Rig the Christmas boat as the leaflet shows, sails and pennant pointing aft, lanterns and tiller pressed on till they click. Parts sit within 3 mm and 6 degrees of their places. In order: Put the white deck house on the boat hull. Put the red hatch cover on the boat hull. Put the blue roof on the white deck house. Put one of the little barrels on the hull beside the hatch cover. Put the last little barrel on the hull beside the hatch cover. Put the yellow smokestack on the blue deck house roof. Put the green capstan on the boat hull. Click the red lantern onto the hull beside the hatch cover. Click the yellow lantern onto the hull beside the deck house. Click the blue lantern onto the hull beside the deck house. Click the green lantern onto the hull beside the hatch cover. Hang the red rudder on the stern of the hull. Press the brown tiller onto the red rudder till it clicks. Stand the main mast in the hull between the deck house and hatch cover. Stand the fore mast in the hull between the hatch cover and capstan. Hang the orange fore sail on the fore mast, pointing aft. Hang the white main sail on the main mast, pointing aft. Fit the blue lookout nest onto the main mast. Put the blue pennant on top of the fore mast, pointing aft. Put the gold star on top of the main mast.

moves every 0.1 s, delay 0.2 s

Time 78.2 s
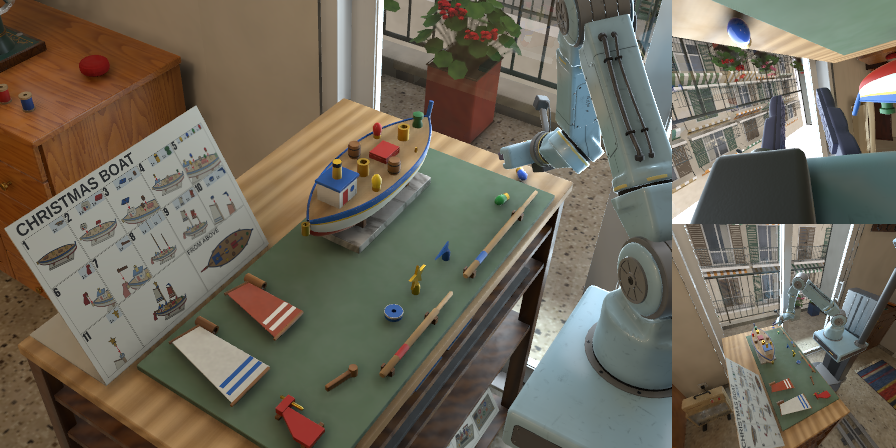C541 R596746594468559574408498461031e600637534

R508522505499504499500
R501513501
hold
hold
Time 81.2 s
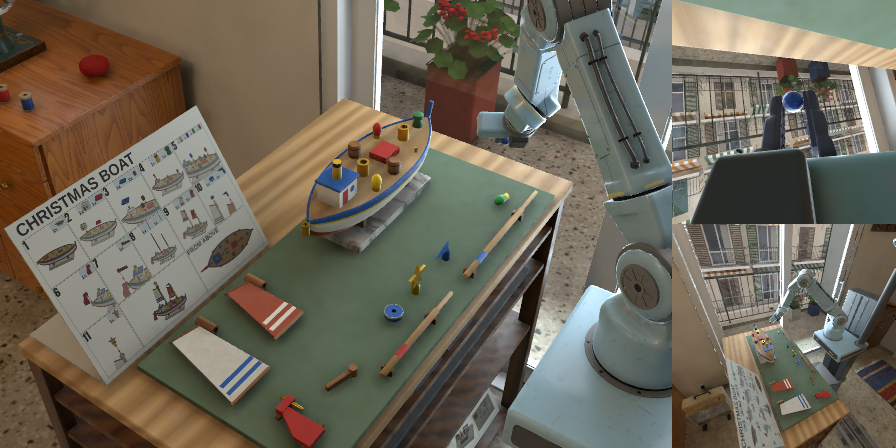C541 R588736592501583556400497507018e585626518

R463485485484520506500
R463488484485520508500
R462492484485520509500
R462495485486520510500
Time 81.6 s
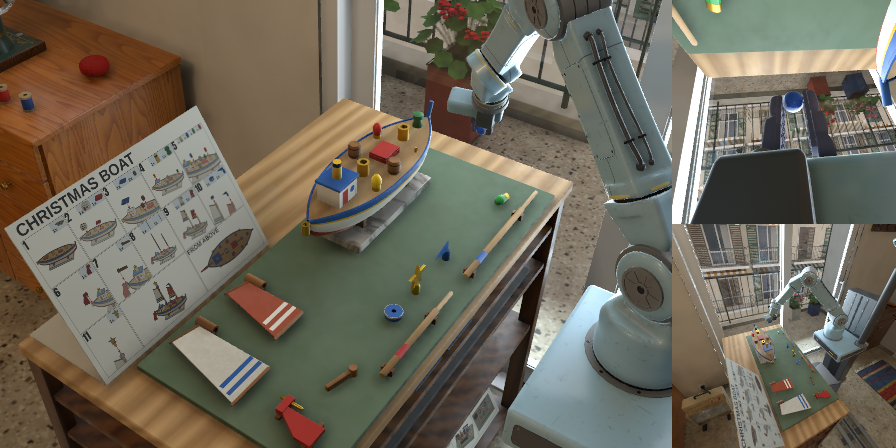C541 R574728586509594533407495537018e582623512

R461497485487521511500
R460499485488521512500
R460500486489520513500
R460500486490519514500
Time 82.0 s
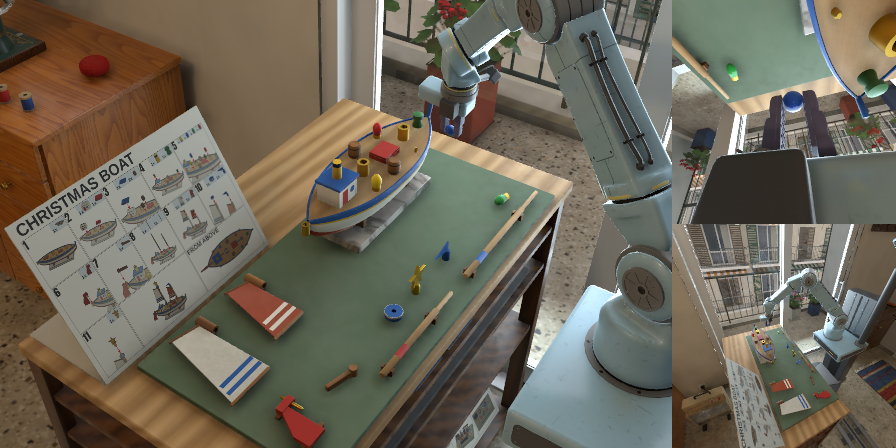C541 R557725579501599511424493565018e579624513

R460499486492519515500
R458499487493520515500
R457499487494520515500
R457498487496519516500
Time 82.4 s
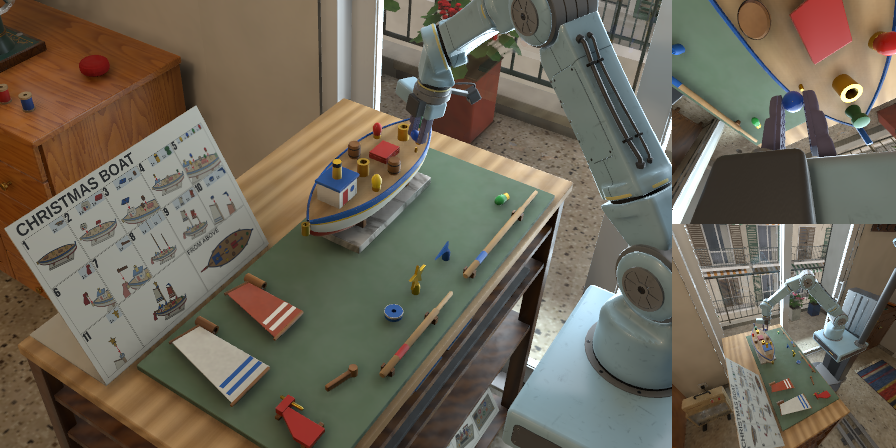C541 R539725572482598498448492585018e578626514

R456497486497519516500e495499494
R456495487498518515500
R454496487499517514500
R459500489500515513500
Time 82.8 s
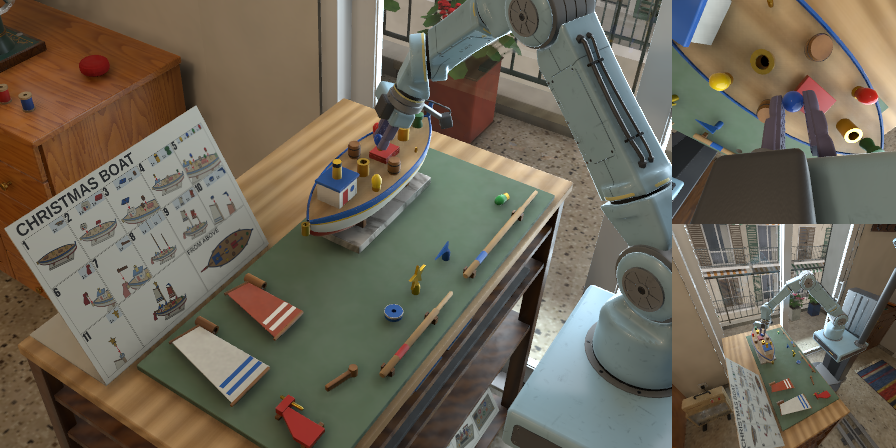C541 R520724567459591500478491597018e576627513

R466507490501513511500
R480513495501509508500
R491518498501506505500
R498513500
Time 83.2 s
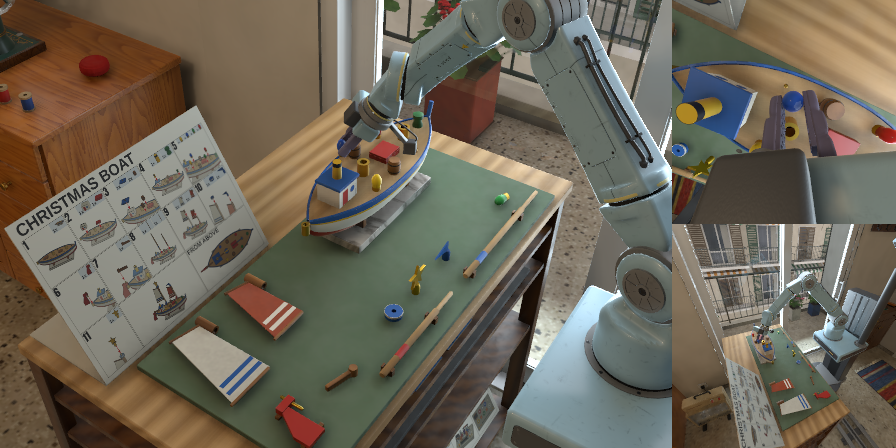C541 R502724561443582510503490599018e574628512

hold
hold
hold
hold
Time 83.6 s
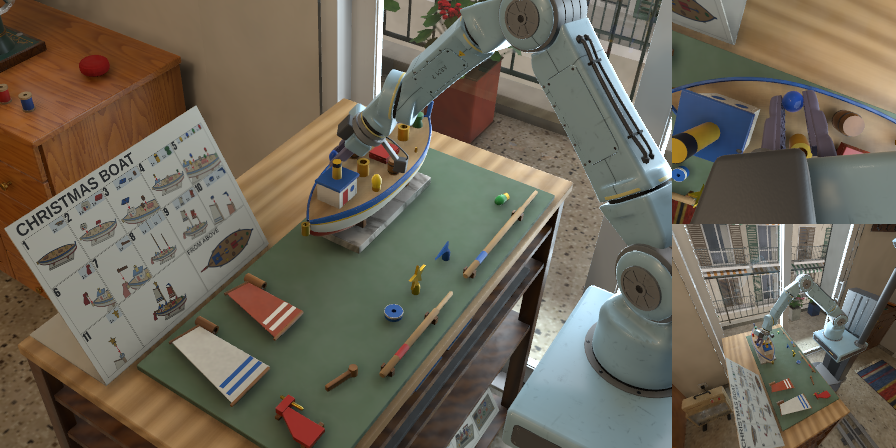C541 R500729561441579514509489599018e576631517

hold
R500501501
R500502501499500500500
R500503500
R500504500
R500505500
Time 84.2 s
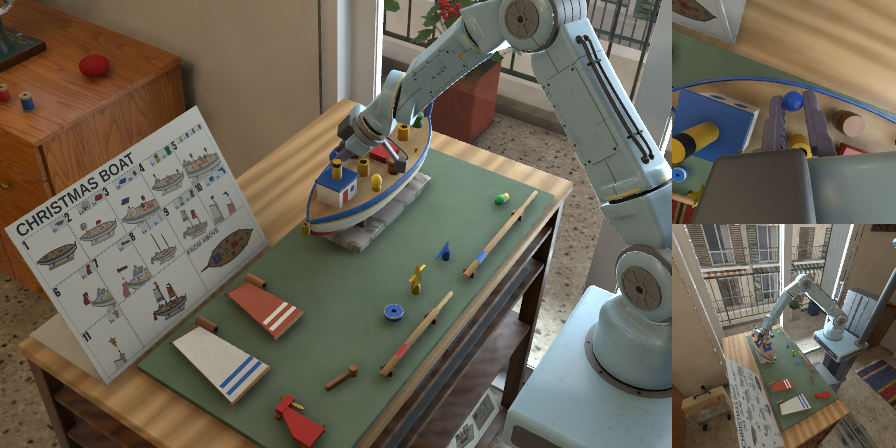C541 R500729561441579513509490599018e576631518

R500505500
R500505500
R500505500
R500505500
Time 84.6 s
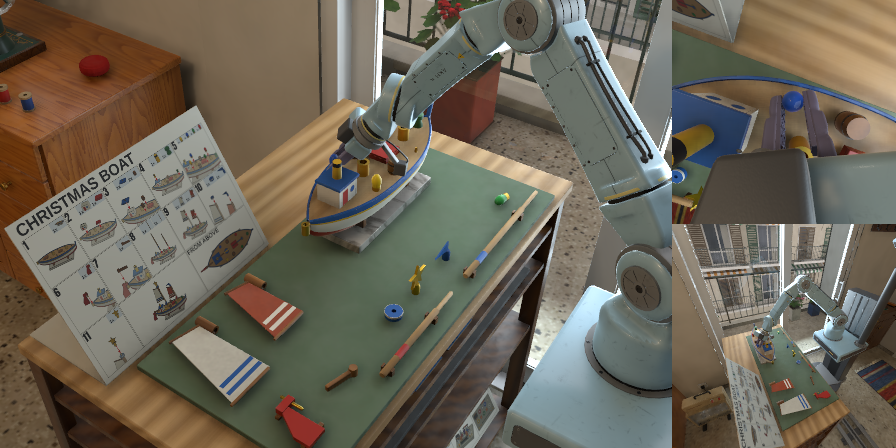C541 R500731561441579513509490599018e576632519

R500505500
R500507500500500499500
R500509500
R500510500
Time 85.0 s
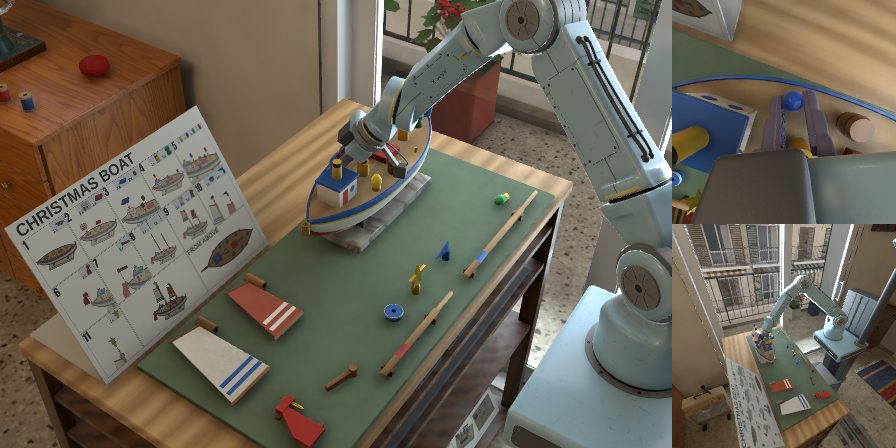C541 R500732561440579514509490599018e577634521

hold
R500508501
R500506501
R500505501
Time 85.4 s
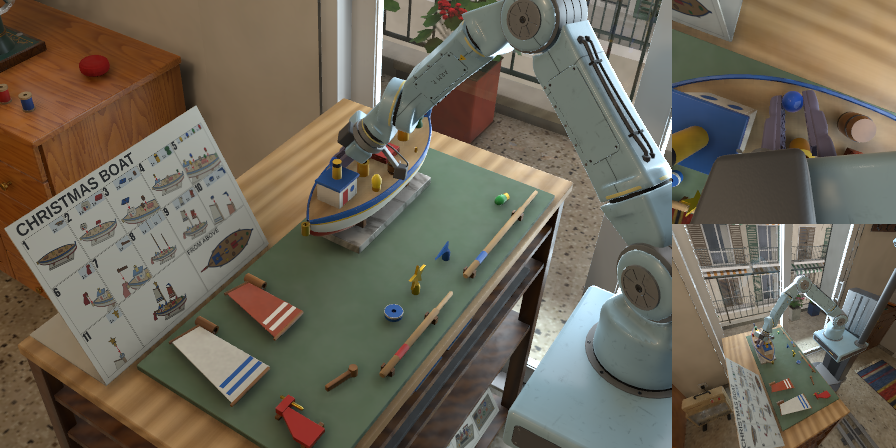C541 R500733561440579514509489599018e577634521

hold
hold
R499502500
R499500500500500500510
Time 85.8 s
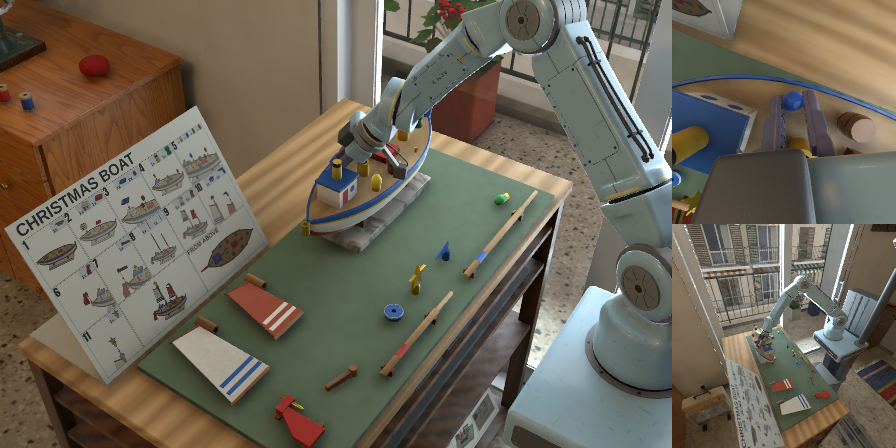C541 R500733561440579514509490599018e577634521

R499500500500500500508
R500500501500500500500
hold
R500500500
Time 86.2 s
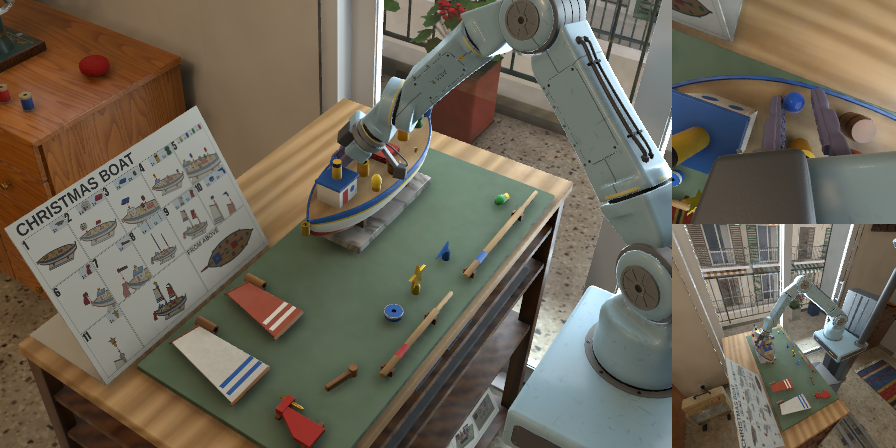C541 R500733561440579513509490599026e577634521

R500500499
R500498498
R500488499
R500477499500499500500
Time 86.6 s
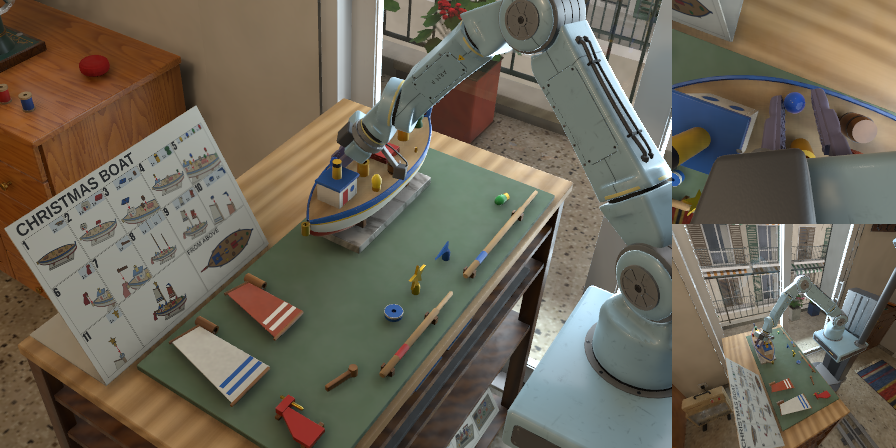C541 R500733560440579513509490599026e577633521

R502476499502498499500
R508482501503497498500
R520490502502496495500
R533496503502495491500e501488486
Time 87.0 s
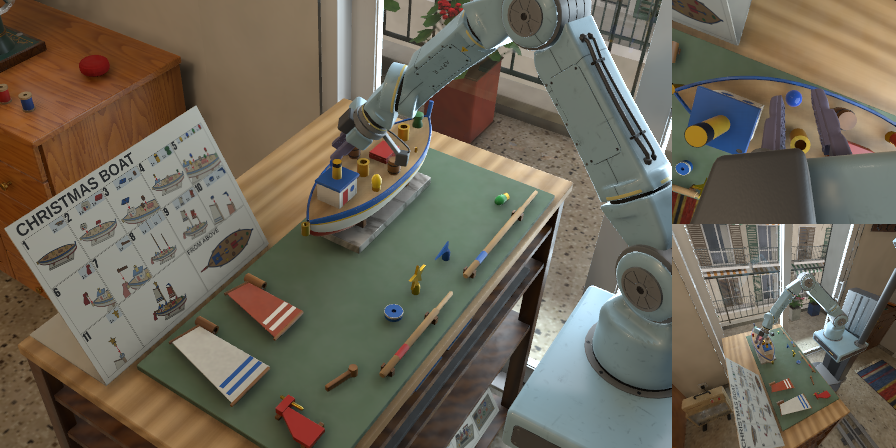C541 R501724560441579514507488599026e576628515

R543500503502494488500e500488485
R548502503502494485500
R550501504503493482500
R550502504503493480500
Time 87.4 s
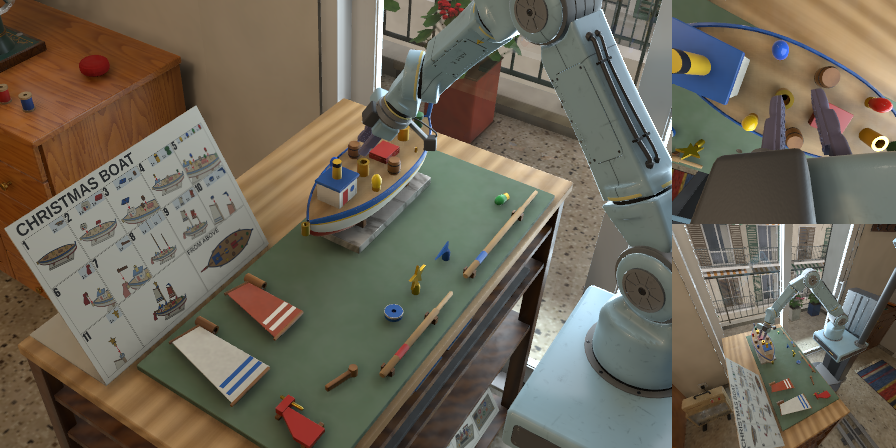C541 R516723561452587512497484599026e577623509

R548504504504493479500
R549507505504493477500
R548508505505493476500
R546510505506492475500
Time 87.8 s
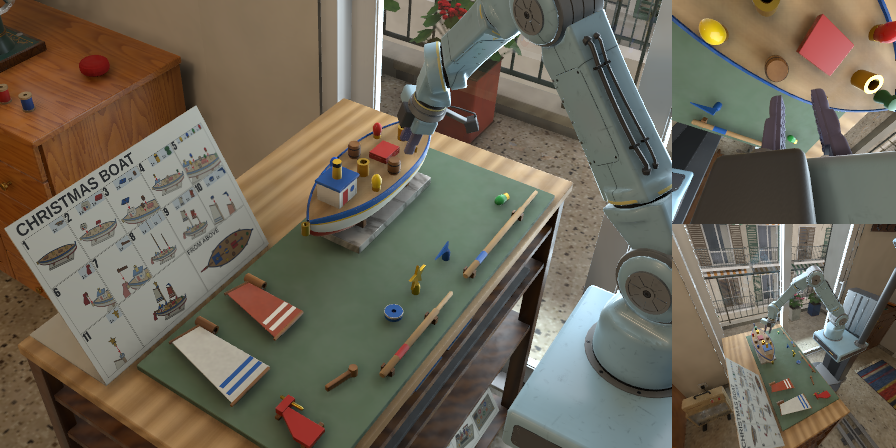C541 R538724563478597514482482597026e576620503

R547513504506492474500
R546516505507492474500
R544519505507491475500e461524490
R543522505506491475500e457531492
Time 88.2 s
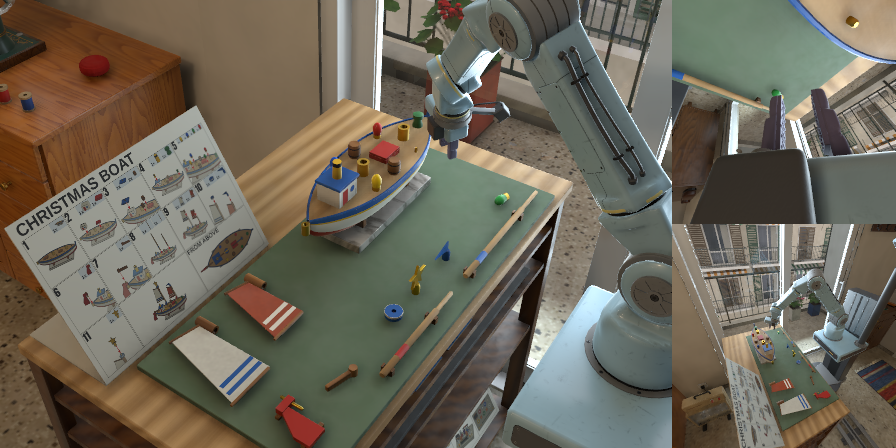C541 R559728566512597522464484592026e567622498

R543525505506490476500
R541526505506490479500
R534528504504491482500
R526530504502491486500
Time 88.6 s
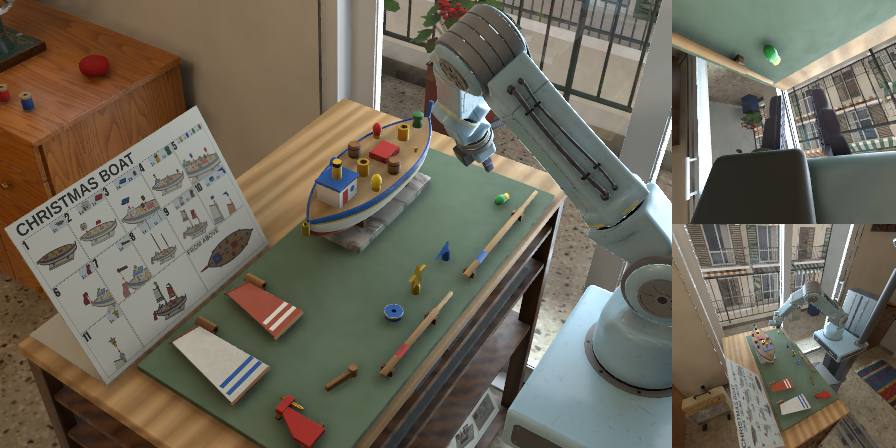C541 R578738568540585534447491585026e551634495

R515528503501493491500
R507524501501495495500
R501514500501497497500
R501505499500499499500
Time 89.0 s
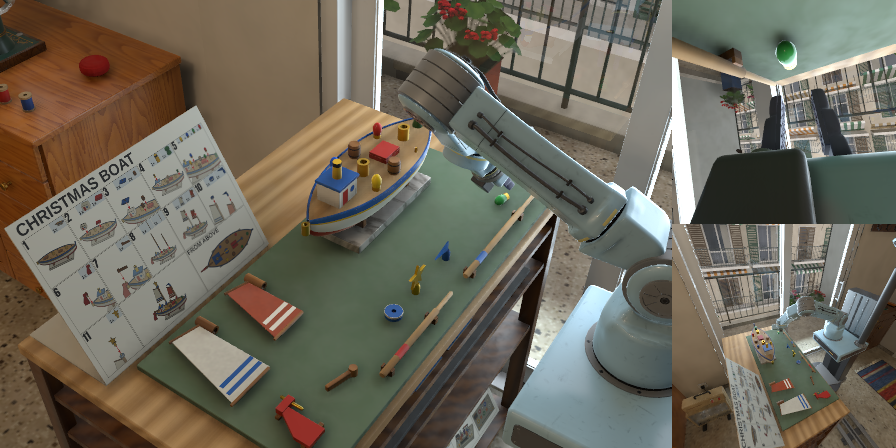C541 R588750570551575542437499578026e539651497

hold
R500500500
R499501500
R500507501
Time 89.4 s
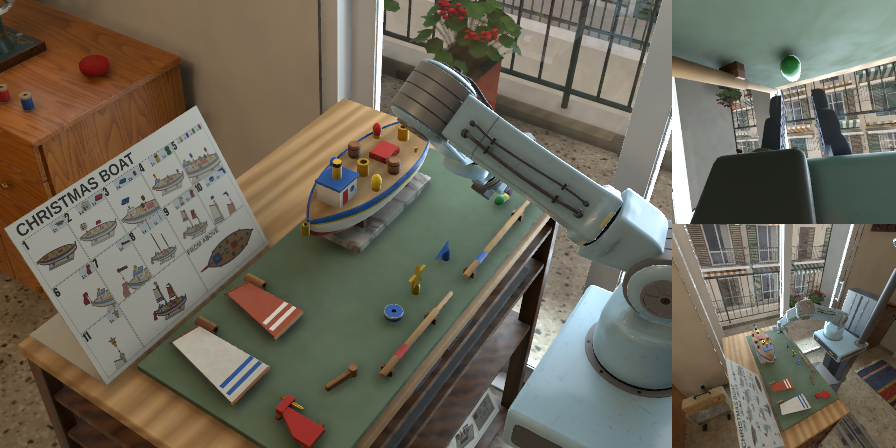C541 R588753570551575543436499577026e537655497

R501513501
R501515500
R500513500
R499510501
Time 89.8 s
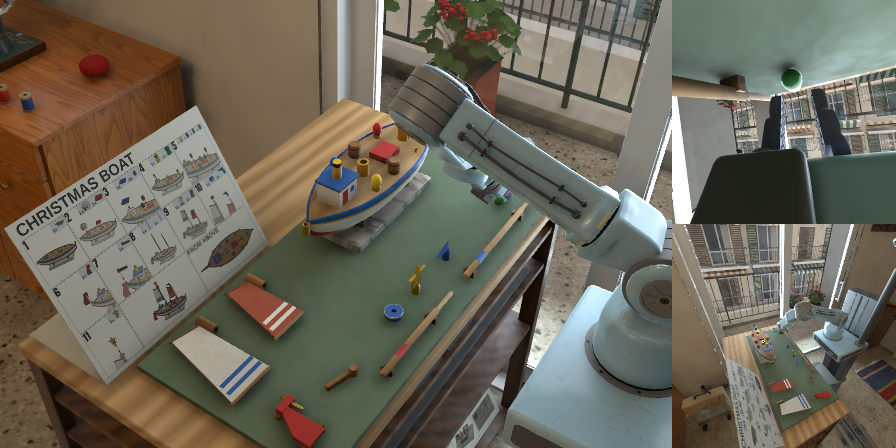C541 R588756570551575543436500577026e537658499

R498507502
hold
R500501500
R500500500500500500483
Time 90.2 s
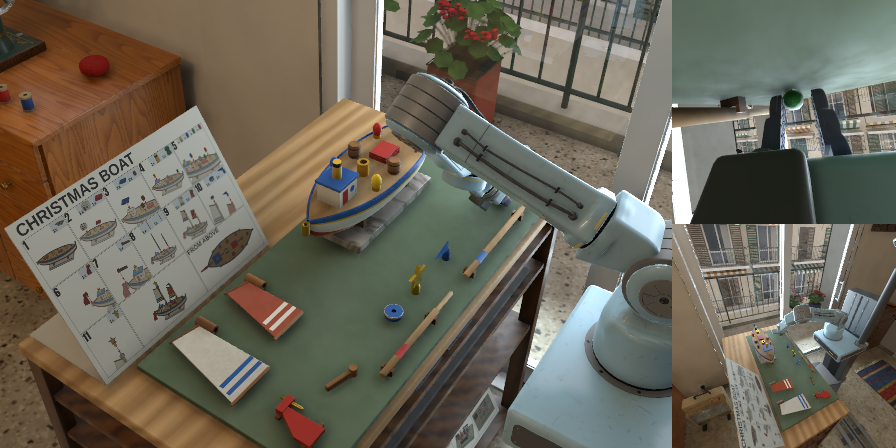C541 R588760570551575543436499577026e535662500

hold
R500500500
hold
hold
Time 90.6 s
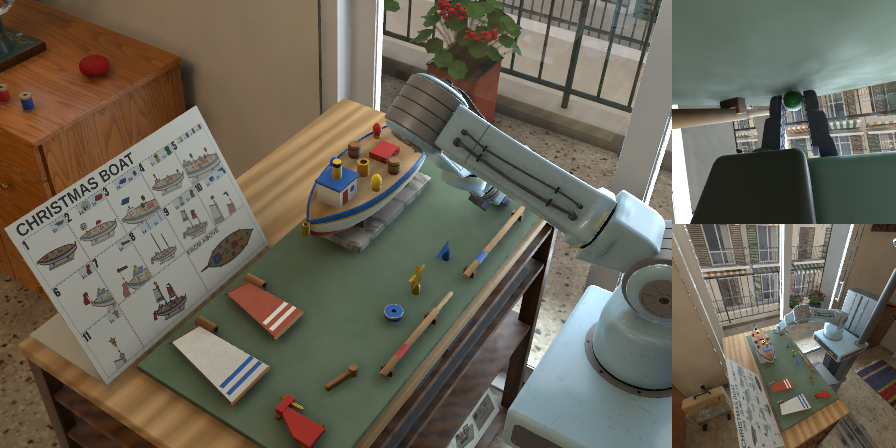C541 R588760570551575543436499577018e535662500

hold
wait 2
R500490499499501501500
R498480499497502504500
R493476500493504509500
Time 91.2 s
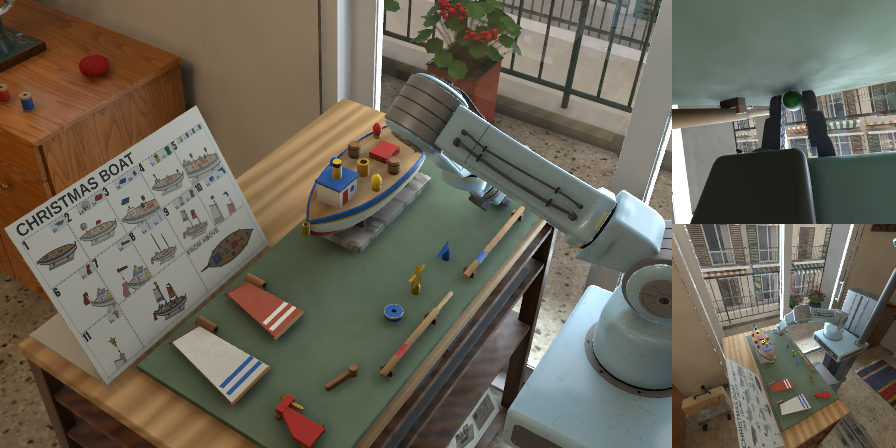C541 R588760570551575543436500577017e535662500

R488476501489506514500
R481477503487507518500
R475479503486508521500e561458524
R471481504485509523500e560469524
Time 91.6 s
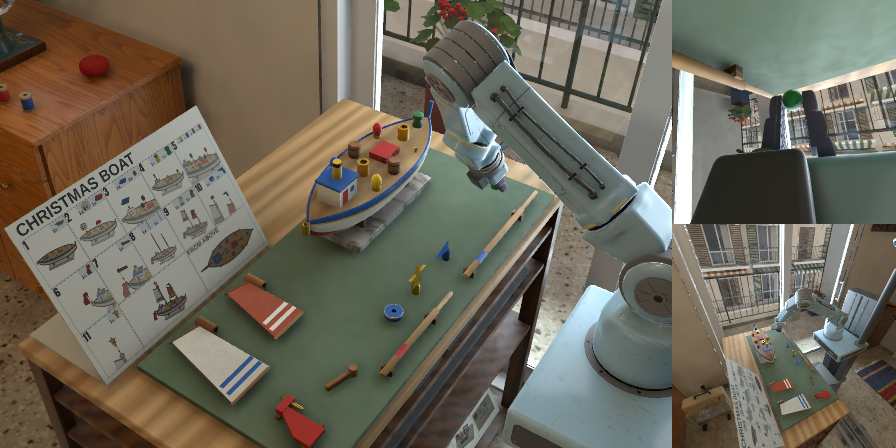C541 R584750570541586530442499581017e549644505

R471482504485509524500e556478524
R471482505487509525500e550486522
R471483505488510526500
R471483504488510526500
